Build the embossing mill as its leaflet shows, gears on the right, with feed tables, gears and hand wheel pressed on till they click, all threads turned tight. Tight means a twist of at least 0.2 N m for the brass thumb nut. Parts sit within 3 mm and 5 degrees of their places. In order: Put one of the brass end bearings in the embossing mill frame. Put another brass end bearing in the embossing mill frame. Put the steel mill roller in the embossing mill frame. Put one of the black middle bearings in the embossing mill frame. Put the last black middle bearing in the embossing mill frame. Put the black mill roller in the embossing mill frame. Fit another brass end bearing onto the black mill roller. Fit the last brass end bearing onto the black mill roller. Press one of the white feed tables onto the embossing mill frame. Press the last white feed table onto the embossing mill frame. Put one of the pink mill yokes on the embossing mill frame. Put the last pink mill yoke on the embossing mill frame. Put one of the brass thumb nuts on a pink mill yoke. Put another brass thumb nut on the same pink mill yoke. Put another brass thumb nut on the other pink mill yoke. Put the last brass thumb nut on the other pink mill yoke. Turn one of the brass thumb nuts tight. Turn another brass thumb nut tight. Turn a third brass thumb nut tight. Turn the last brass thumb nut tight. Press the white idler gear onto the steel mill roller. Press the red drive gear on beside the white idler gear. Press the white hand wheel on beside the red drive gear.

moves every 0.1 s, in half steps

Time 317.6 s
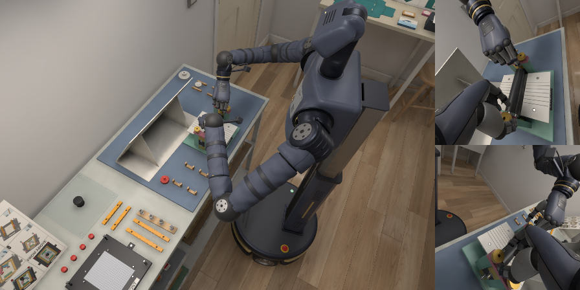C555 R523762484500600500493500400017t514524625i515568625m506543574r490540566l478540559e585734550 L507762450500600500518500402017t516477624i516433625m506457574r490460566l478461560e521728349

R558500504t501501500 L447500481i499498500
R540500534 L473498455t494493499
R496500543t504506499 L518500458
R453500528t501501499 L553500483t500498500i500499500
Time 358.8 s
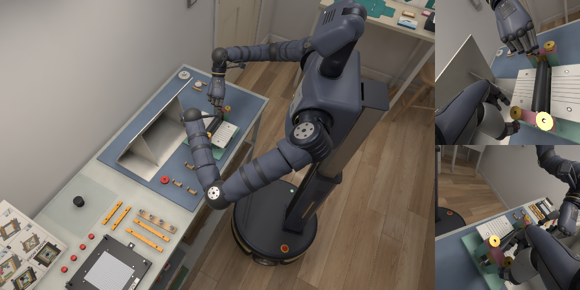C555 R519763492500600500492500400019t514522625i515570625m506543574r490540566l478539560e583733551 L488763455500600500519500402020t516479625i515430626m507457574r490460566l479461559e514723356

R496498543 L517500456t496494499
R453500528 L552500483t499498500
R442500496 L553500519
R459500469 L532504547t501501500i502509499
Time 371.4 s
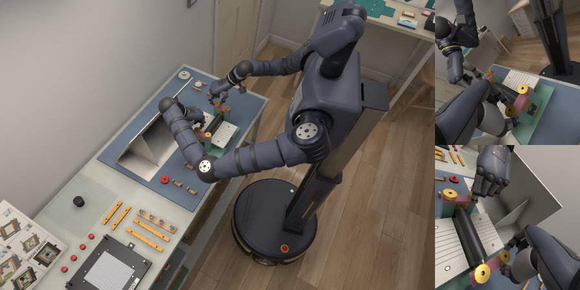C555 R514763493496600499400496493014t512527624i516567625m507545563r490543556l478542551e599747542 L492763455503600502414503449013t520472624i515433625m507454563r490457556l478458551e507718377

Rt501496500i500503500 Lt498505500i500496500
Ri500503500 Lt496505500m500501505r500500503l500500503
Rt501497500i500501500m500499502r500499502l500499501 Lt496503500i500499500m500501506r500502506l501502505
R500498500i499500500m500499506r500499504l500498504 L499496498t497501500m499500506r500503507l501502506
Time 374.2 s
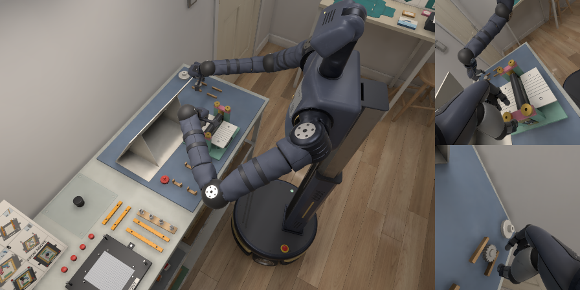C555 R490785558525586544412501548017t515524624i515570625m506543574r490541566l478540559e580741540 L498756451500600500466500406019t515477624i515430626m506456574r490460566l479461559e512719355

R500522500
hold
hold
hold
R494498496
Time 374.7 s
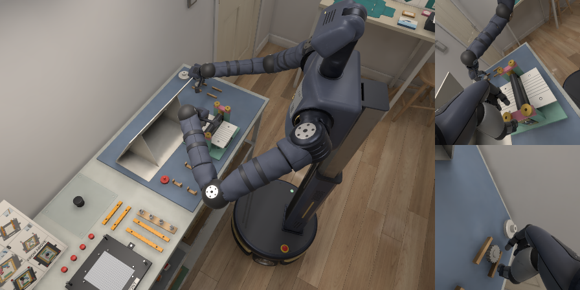C555 R490787557524586544412500548017t515524624i515570625m506543574r490541566l478540559e580742540 L498756451500600500466500406019t515477624i515430626m506456574r490460566l479461559e512719355

R491498493498498501500
hold
hold
hold
R499504498t500491500i499508500
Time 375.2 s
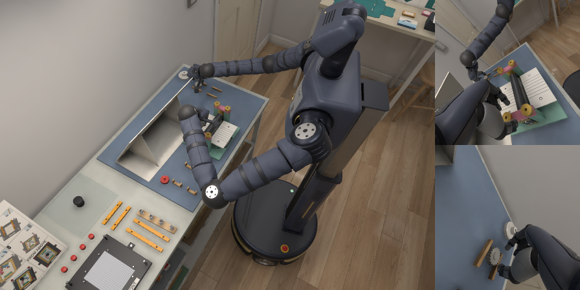C555 R489787557523587544412500547017t515524624i515570625m506543574r490541566l478540559e579742539 L498756451500600500466500406019t515477624i515430626m506456574r490460566l479461559e512719355

R499510498i499509500
R500516496i500507500
R500520496i500503500e497502499
R499522498
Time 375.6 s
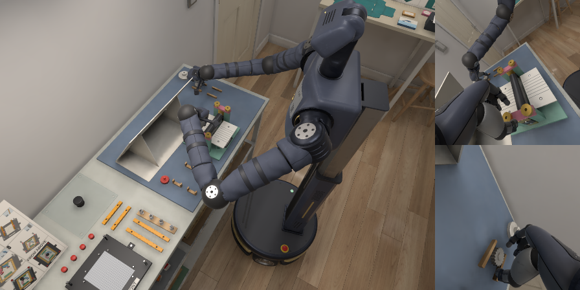C555 R489790556524587544412500547030t515516624i515578625m506543574r490541566l478540559e579743538 L498756451500600500466500406019t515477624i515430626m506456574r490460566l479461559e512719355

R500520500 L500500500
R502516499
R500512500
hold
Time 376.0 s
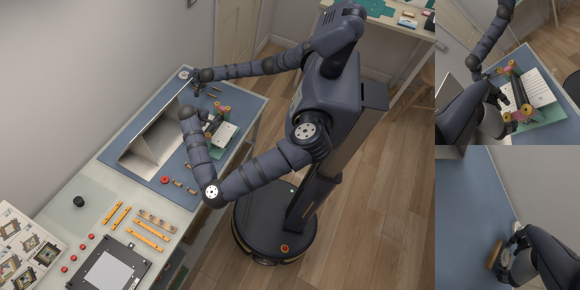C555 R489794556523587544412500547031t515515624i515579625m506543574r490541566l478540559e579743538 L498756451500600500466500406019t515477624i515430626m506456574r490460566l479461559e512719355

hold
hold
Rt500506500i500495500
hold
Rt500506500i500495500
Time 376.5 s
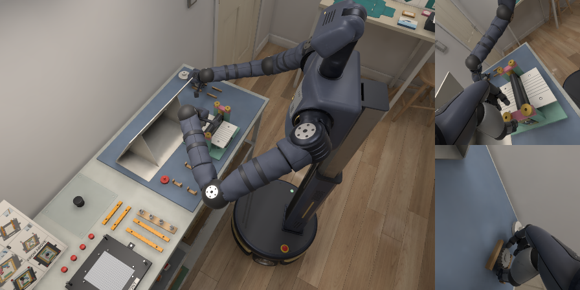C555 R489794556523587544412500547025t515519625i515575626m506543574r490541566l478540559e579743538 L498756451500600500466500406019t515477624i515430626m506456574r490460566l479461559e512719355

Rt500505500i500495500
Rt500504500i500494500
Rt500504500i500494500
Rt500503499i500496499
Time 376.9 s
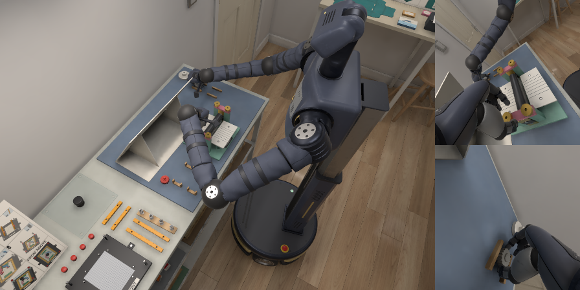C555 R489794556523587544412500547019t515523625i515571626m506543574r490541566l478540559e579743538 L498756451500600500466500406019t515477624i515430626m506456574r490460566l479461559e512719355

Rt501509498i501491498m500500498r500500498l501500499
Rt501516496i502485496m500500497r500500497l501500497
Rt501518495i502483495m500500497
Rt501519495i502482495m500500497r500500497l500500498
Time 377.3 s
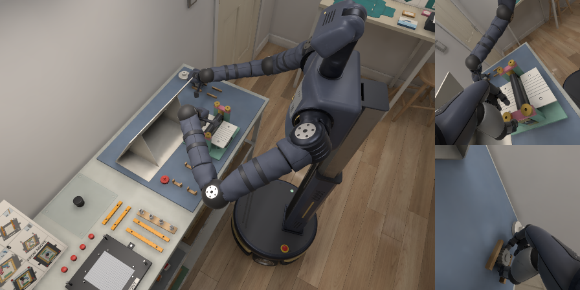C555 R489794556523587544412500547017t515524624i515570625m506543572r490541563l479540557e579743538 L498756451500600500466500406019t515477624i515430626m506456574r490460566l479461559e512719355

Rt502519495m500500497r500500497l500500498
Ri503482495m500500497l500500498
Ri503481495m500500497r500500497l501501498
Rt502520495m500500497l500501498
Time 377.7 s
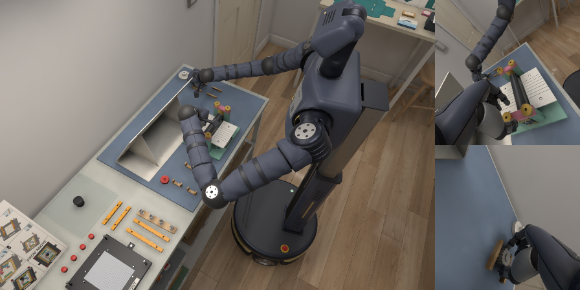C555 R489794556523587544412500547017t515525624i516569625m506544568r490540560l479540554e579743538 L498756451500600500466500406019t515477624i515430626m506456574r490460566l479461559e512719355

R501490497t504531489i504470489m500500497r500501498l500501498 L500506500t499496500i500506500
R505474496498500501500t506543480i507460480m500500497r500501498l500501498 L500518500
R511466489490500506500t506543479i508459479m500501498 L502526499498498501500t500496500i500506500
R522470476479500513500t506544479i509458479m500501498r499501498l500501499 L502528499t500496500i500506500
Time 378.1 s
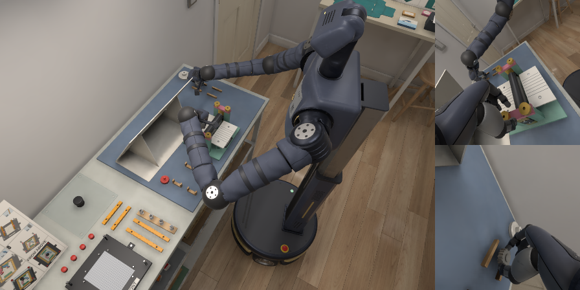C555 R490790555522589541412500547015t515526624i514569625m506544564r490541557l479541552e580743539 L498759451500600500466500406012t515473624i515436626m507456574r490460566l479461559e512720355

R531474466472502516500i508457478 L502520499500500500500i501506500
R534478462468502517500m500501499r499501499l500500499 L502510499t500496500i501506500
R534482460466500518500 Lt500496500i501505500
R535484460466500518500 Lt500496500i500503500
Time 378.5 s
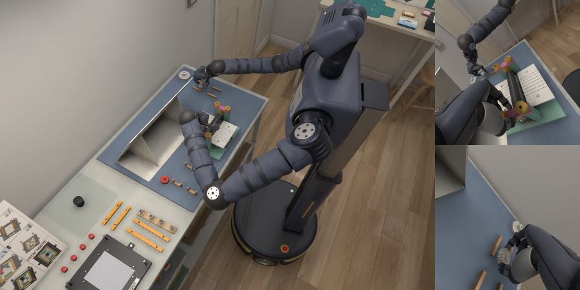C555 R496785546510597520412499547015t515527624i516569625m506545563r490542556l478542551e592745543 L499762451500600500466500406004t515469624i516443626m506456575r490460566l479461559e513721355

R536484461466500516500 Lt500496500
R534486462466500516500e560498514 Lt500496500
R534488462466500518500 Lt500496500
R536490461466500518500 Lt500496499i501505498m500500499
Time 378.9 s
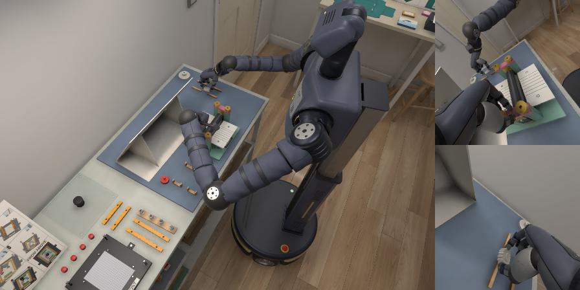C555 R503782537497600495412499548015t515527624i516569625m506545563r490542556l478542551e605745545 L498762451500600500466500406000t515464624i516444626m506456575r490460566l479461559e513721355

R535492460464500519500 Lt500498500i500500499m499500500
R535494460466502518500 Li500499500
R535498460466502518500
R536500461466500518500
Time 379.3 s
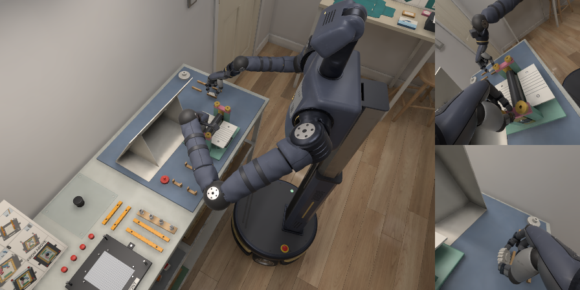C555 R510781527483594471413499548015t515527624i516569625m506545563r490542556l478542551e619745544 L498762450500600500466500406000t515462624i516445625m506456574r490460566l479461559e513721355

R536502461466500518500 Lm501500500
R535504460466500518500
R535508458466500518500
R535508458466500518500
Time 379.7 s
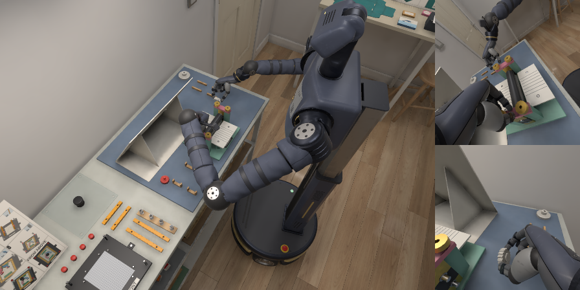C555 R517781517471581449413500549015t514527624i516569625m506545563r490542556l478542551e633744541 L499762451500600500466500406000t515462624i516444625m507456574r490460566l479461559e513721355

R535510458466500518500
R536510457465500521500
R534512456467500520500
R529514454468500517500
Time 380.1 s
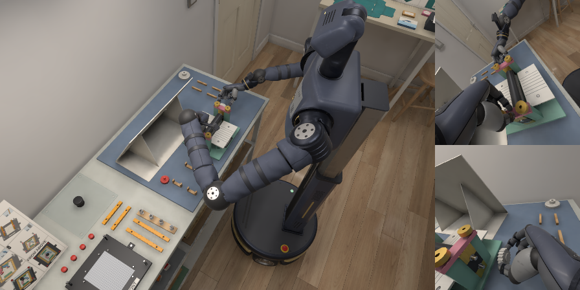C555 R525782507461561431413499549015t514527624i516569625m506545563r490542556l478542551e643741540 L499762450500600500466500406000t515462624i516444625m507456574r490460566l479461559e513721355

R516516455475500512500
R501518461486500508500
R493514473
R495506487498500501500
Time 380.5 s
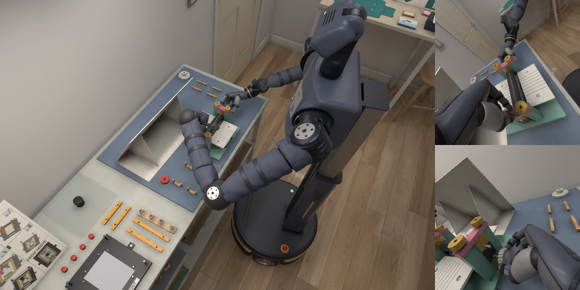C555 R526785499457550425413500549015t514527624i516569625m506545563r490542556l478542551e642740540 L498762451500600500466500406000t515462624i516444625m507456574r490460566l479461559e513721355

R498500496
hold
Rt508542479i507457478r500501500
R501498497500502500500
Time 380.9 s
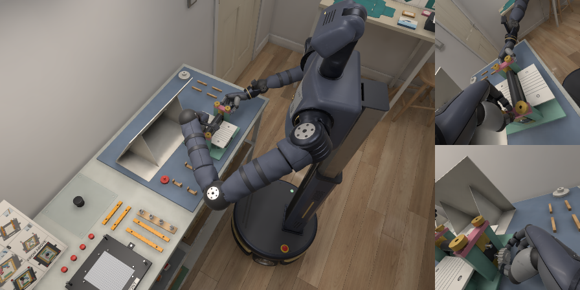C555 R526785499457550424413500549015t514527624i516569625m506545563r490542556l478542551e642741540 L499762451500600500466500406000t515462624i516444625m507456574r490460566l479461559e513721355

R502494495500506500500
R501494493500508500500
R500494494
R497498493
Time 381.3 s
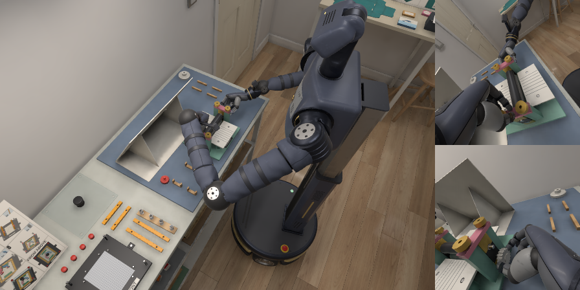C555 R526784498454550426415500552015t519527624i514569625m506545563r490543556l478542551e646745532 L499762450500600500466500406000t515462624i516444625m507456574r490460566l479461559e513721355

R494500491t503541480
R494500490
R495502489t501539481
R495502487
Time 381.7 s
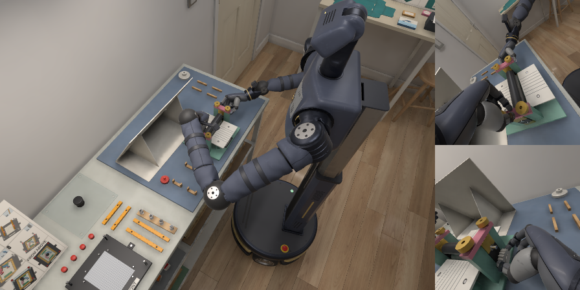C555 R525784496454549426415500553013t520529623i515569625m506545563r490543556l478542551e645747530 L499762451500600500466500406000t515462624i516444625m507456574r490460566l479461559e513721355

hold
Rt500539481i509457477
hold
hold
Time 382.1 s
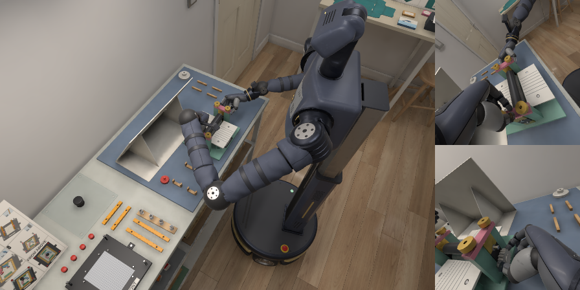C555 R524784495454549426415500553013t519529623i515569625m506545563r490543556l478542551e645747529 L499762451500600500466500406000t515462624i516444625m507456574r490460566l479461559e513721355

L498508501
Rt499539481 L497518499
L499522498
L499526498
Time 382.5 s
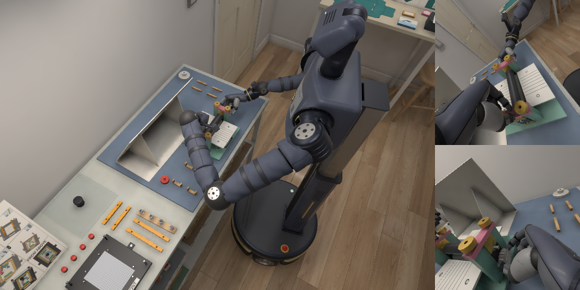C555 R524784495454549426415499553013t517529623i514569625m506545563r490543556l478542551e645747529 L499763451500600501466501406000t515463624i516445625m507456574r490460566l479461559e514722355

R496506495501502497500 L498532496
R494506490501506497500 L498538494i499497501
R492506486499506498500 L497540493
R489506485499506498500 Lt500496499i499495502
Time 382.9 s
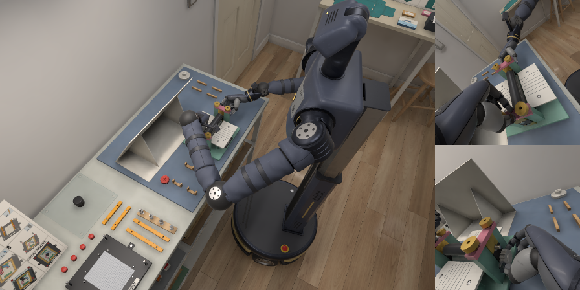C555 R524783494452550428417499555013t514530623i515570625m506545563r490543556l478542551e646750523 L499764452499600502466501406000t515465625i517448624m507456574r490460566l479461559e514722355

R489508483499506498500 Lt500495499i499494502
R487508479499506498500 Lt501494499
R485510478499504498500t507537483i509455477 Lt501493499i499493503
R484510476499504498500t509539481i508456479 Lt501493498i499493502
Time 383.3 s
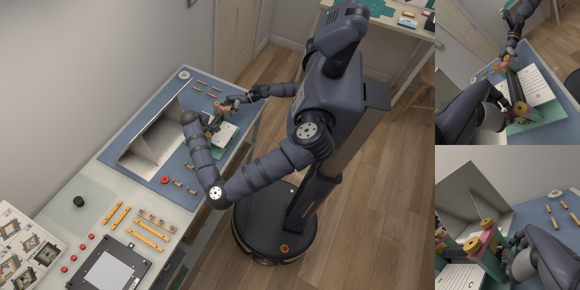C555 R524783493448550430419499559012t510530623i515570624m506545563r490543556l478542551e647753515 L499764451498600501466500406000t514464625i516445625m507456574r490460566l479461559e514722355

Lt501493499
Lt502493498
R486512486499496498500 Lt502492498i499494502
R488512492499492498500
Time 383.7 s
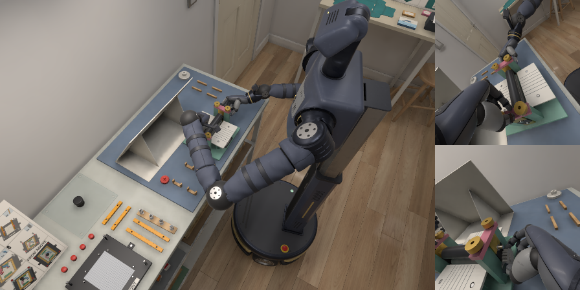C555 R524783493448550431420499560012t510531622i516570625m506545563r490543556l478542551e647753514 L499764451498600501466500406000t514464625i516444625m507456574r490460566l479461559e514722355

R490512497499490498500
R494510502499490498500 Lt503492498
R496510506499492498500 L496538495
R497510508499492498500 Li499494501
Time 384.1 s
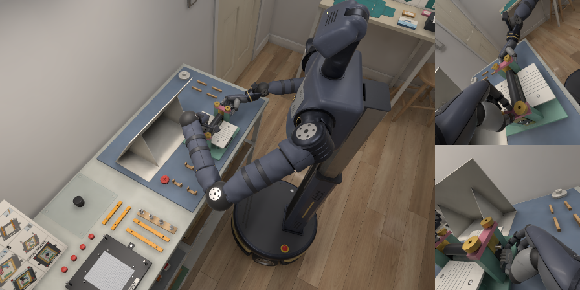C555 R524783494452550427416499555012t513531623i516570625m506545563r490543556l478542551e646750524 L499764451499600502466501406000t514463625i516444626m507456574r490460566l479461559e514722355

Lt503492498
R498508505 L497538497
R498508505
Rt504538481
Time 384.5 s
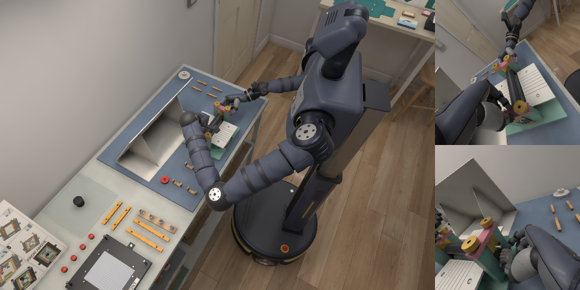C555 R524783494454549426415499553012t514531623i517570625m506545563r490543556l478542551e645748528 L499764451499600502466501406000t514462625i516443626m507456574r490460566l479461559e514722355

R494502502500500500500 Lt504492497 B500500500
Li499496501
R495504504
Lt504492498i499497502
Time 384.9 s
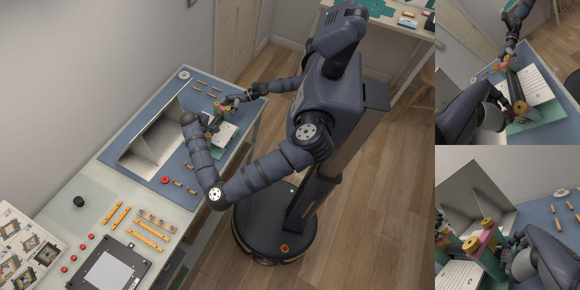C555 R524783494453549427415499553012t512531623i516570625m506545563r490543556l478542551e645748527 L499764451499600502466501406000t514463624i516443625m507456574r490460566l479461559e514723355

R494502502
Lt505491498
Li499495501
Li499495500
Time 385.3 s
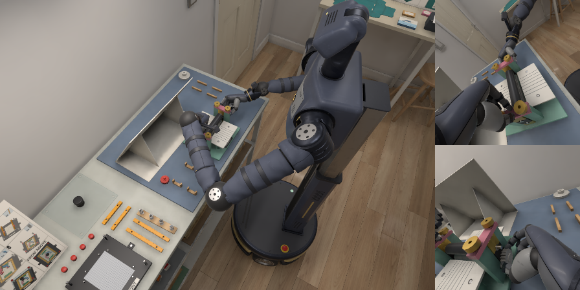C555 R524783494453549427415499553012t512531623i516570625m506545563r490543556l478542551e645749527 L499764451499600502466501406000t514463624i516444626m507456574r490460566l479461559e514722355

Rt505537483i506458480 Lt505490498i499496500
Rt502519494i502478494 L497526499t505499498i498488499
Rt501500500i500501500 L497508499t505508499i498481499
Rt501500499i500503500 L495482498497498499500t505511498i498480498
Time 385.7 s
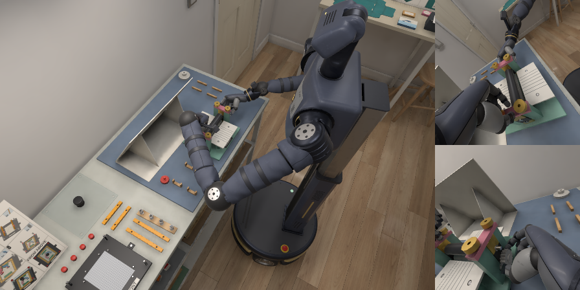C555 R524783494454549426415499553016t512527624i516570625m506545563r490543556l478542551e645749527 L498764451500600500466500406006t518464623i514430625m507456574r490460566l479461559e514722355

Rt500499499i500504500 L494452496499494498500t504514500i500489500
Rt499499499i500504500 L482426488500486500500t499509501i501502501
Rt500490500i500509500m500499503r500499502l500499502 L468418479500476500500t496505502i501507501
Rt502487501i500507501m500498507r500498504l500499503 L456418472500466500500
